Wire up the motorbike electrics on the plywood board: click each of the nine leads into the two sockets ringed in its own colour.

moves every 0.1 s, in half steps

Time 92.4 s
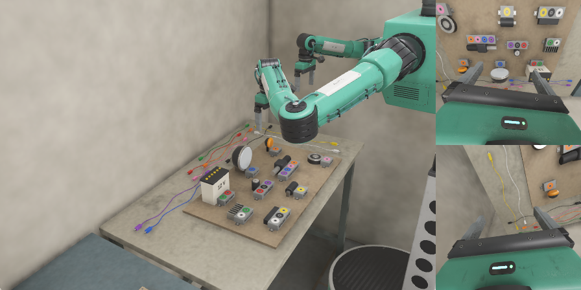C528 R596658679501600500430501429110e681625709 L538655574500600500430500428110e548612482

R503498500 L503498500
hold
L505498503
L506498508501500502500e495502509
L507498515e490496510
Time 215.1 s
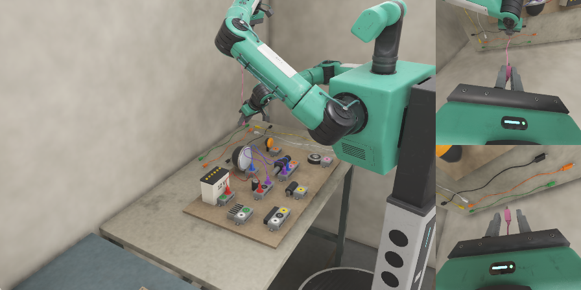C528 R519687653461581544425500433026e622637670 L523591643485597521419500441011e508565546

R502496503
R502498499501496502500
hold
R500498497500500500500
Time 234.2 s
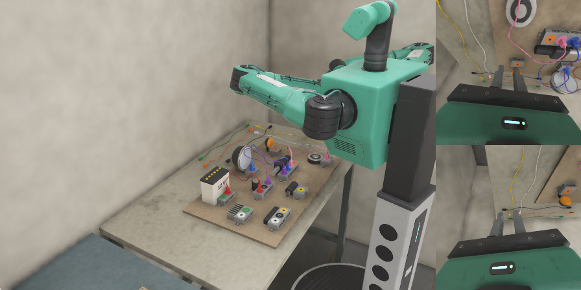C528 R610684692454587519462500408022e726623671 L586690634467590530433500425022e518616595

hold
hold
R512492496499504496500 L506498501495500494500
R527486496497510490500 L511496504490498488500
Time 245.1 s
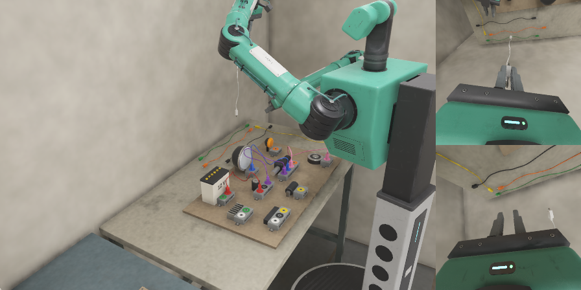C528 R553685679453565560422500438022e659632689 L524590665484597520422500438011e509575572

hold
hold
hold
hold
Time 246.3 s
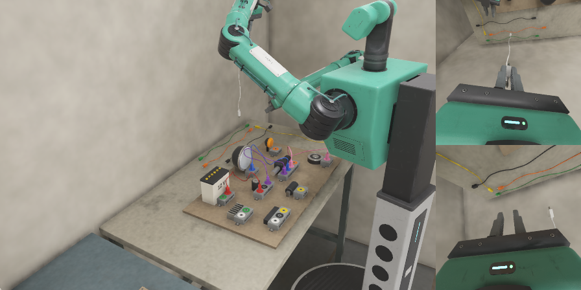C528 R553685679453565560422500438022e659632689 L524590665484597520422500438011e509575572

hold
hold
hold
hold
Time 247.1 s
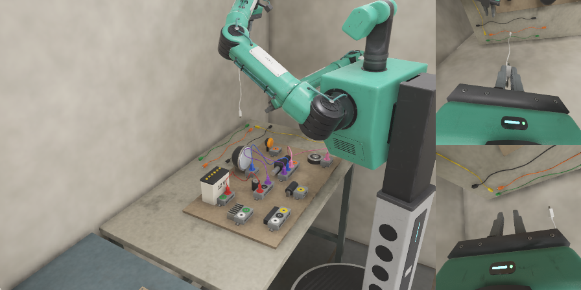C528 R553685679453565560422500438022e659632689 L524590665484597520422500438011e509575572

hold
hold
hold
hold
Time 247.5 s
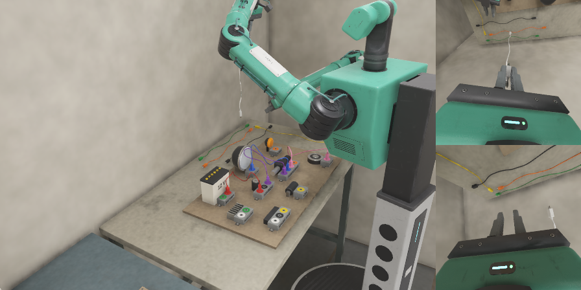C528 R553685679453565560422500438022e659632689 L524590665484597520422500438011e509575572

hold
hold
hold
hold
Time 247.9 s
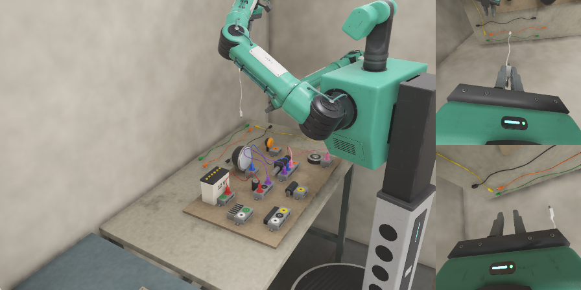C528 R553685679453565560422500438022e659632689 L524590665484597520422500438011e509575572

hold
R486498488499504498528
R467498478493510495500
R447498466489514493500
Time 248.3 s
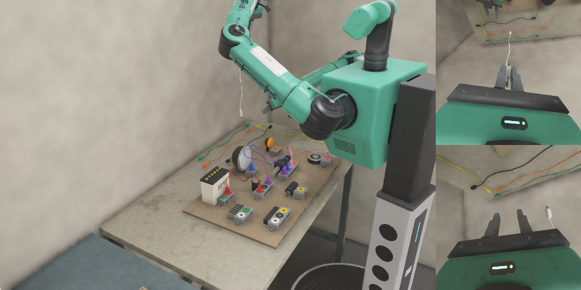C528 R549685678456567560419500441049e653632689 L525589665484597520422500438011e509575572

R433498458488516492500
R428498455487518490500
R425498455487520490500
R423498459485520491500
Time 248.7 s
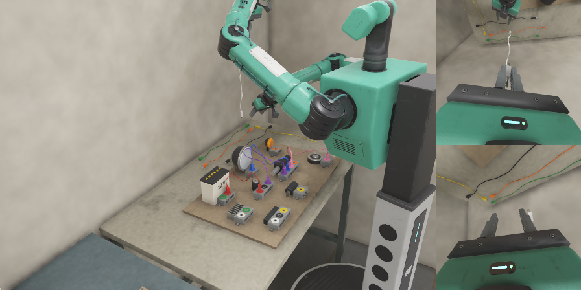C528 R534685669469575558412500452050e631633683 L524590665484597520422500438011e509575572

R424500469485518494500
R438498499489514496500
R453498527493508498500
R472498535
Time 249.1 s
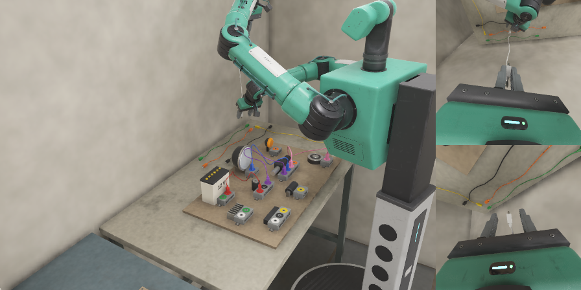C528 R520685669478581555408500462050e617633676 L524590664484597520422500438011e509575572

R486498527
R496496514
hold
hold
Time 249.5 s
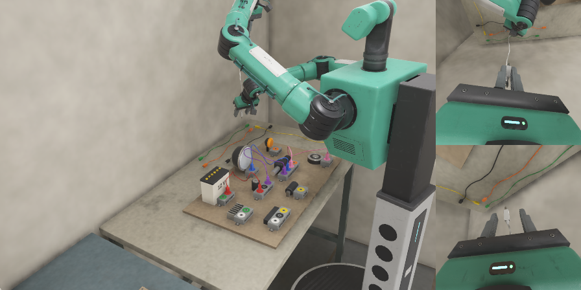C528 R518685673477581554408500462050e617633676 L524590665484597520422500438011e509575572

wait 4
R502498499
hold
R503498500
hold
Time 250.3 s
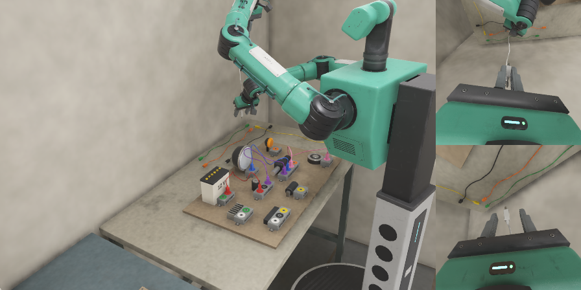C528 R518685673477581554408500462050e617633676 L524590665484597520422500438011e509575572

hold
hold
R504498502502500499494
R507498505502500499482
hold
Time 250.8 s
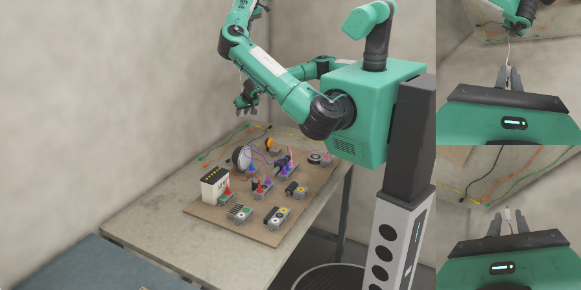C528 R519685674478581555408501462032e617633677 L524590665484597520422500438011e509575572

hold
R503498498500502500468
hold
R502498499
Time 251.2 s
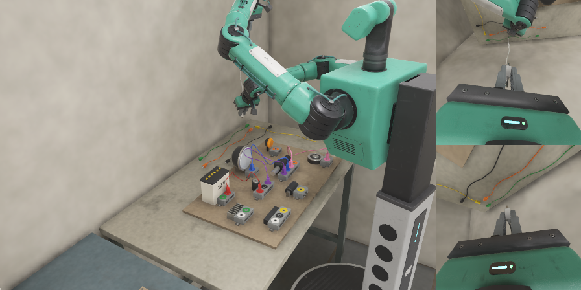C528 R519685674478581555407501463011e617633677 L524590665484597520422500438011e509575572

hold
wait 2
B497501503
B489502513
B478505527
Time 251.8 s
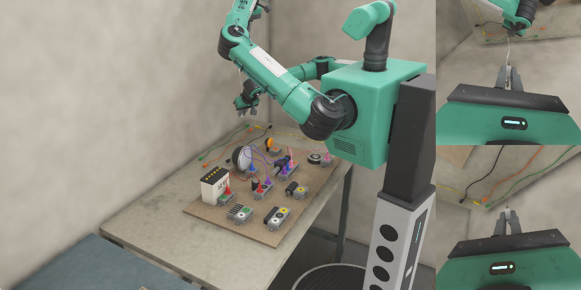C528 R518686672478581554408500461011e616633675 L523590663484597520423500436011e509575568

B466507541
B455509552
B446509562
B441510568
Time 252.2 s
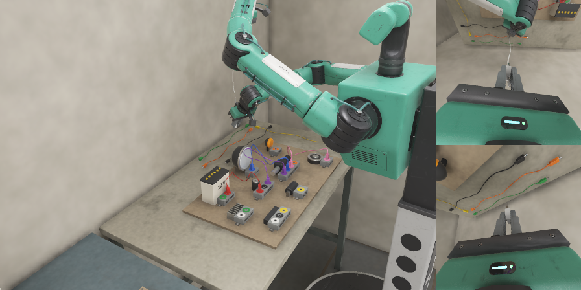C528 R509685643471581551413501450011e605633655 L516590634481597518431500427011e515574534

B438510573
B437511574
B439510573
B442510569
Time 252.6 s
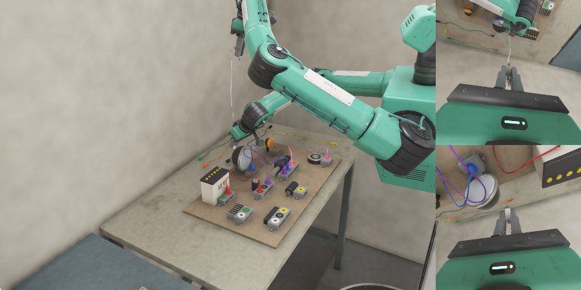C528 R504685592461581544426501433011e595633624 L512589584478597514448500414011e533575487

B448509561
B457508550
L501500507498500501500 B468506539
B479504526
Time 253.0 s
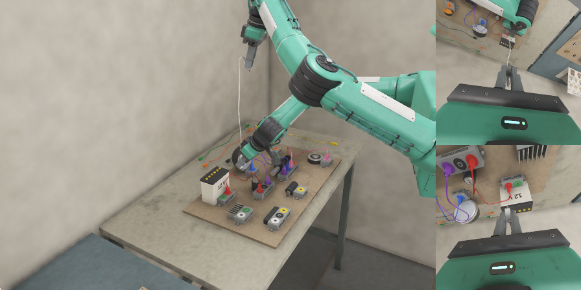C528 R509684548453580536440501420011e591633601 L518589542475596510465500406011e552575456

L496502508 B491502512
hold
hold
hold
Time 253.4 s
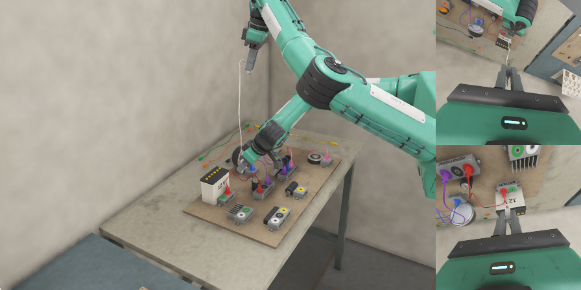C528 R508686544453581535441501419011e591633598 L517590539475597508467500406011e555575452

hold
hold
hold
hold
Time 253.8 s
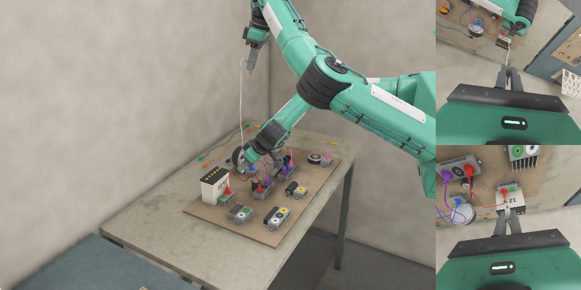C528 R509685544452581535441501419011e591633598 L519589538475596509467500406011e555575452

hold
hold
hold
R504494489500492500500 L494512487501502502500
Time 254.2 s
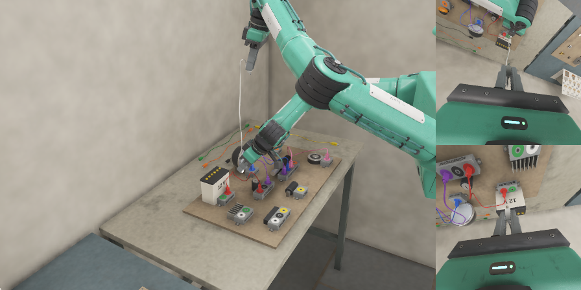C528 R509685544453581535441501419011e591633598 L518590539475597509467500406011e555575452

R501490479500484503500 L483530475501504504500
R499488467500476503500 L470548463502506506500
R498486458501470502500 L462558456504508505500
R498484456501466502500 L457564450504508505500
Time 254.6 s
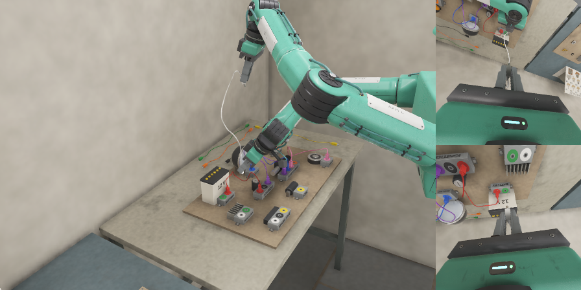C528 R508683538446580527456500410011e591631599 L512599532472595511463500407011e550581442

R500484452501464504500 L456568448502508506500e478544438
R501486453501462504500 L456570448502508509500
R501492456500464503500 L457568450503510507500
R499516457500466503500 L457568450503510507500
